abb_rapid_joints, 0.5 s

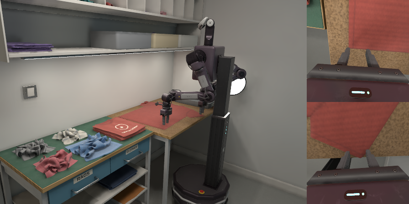R joints -59 28 -17 127 2 -63 32, 115 -192 833, 0 0 -100, -4 -100 0, 44. L joints -29 -10 6 117 65 -83 -77, 243 295 853, 0 1 -100, -4 -100 0, 44. Torso joints 873. Base. Camera -553 1817 1517, 50 -82 -28, -85 -52 3
T_ROB_R: MoveAbsJ [-59.4,27.6,-16.6,126.8,2.3,-63.4,31.8], vmax, fine, tool0;
T_ROB_R: g_MoveTo 44.3;
T_ROB_L: MoveAbsJ [-28.9,-10.1,6.3,116.9,64.5,-83.3,-76.9], vmax, fine, tool0;
T_ROB_L: g_MoveTo 44.0;
Set_torso [872.8];
Set_base [0.0,0.0,0.0];

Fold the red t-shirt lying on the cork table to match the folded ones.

T_ROB_R: MoveAbsJ [-60.9,25.5,-12.5,126.9,-2.2,-62.8,32.1], vmax, fine, tool0;
T_ROB_L: MoveAbsJ [-29.3,-9.1,3.7,116.9,65.7,-83.0,-75.2], vmax, fine, tool0;
Set_base [-1.0,8.6,0.0];
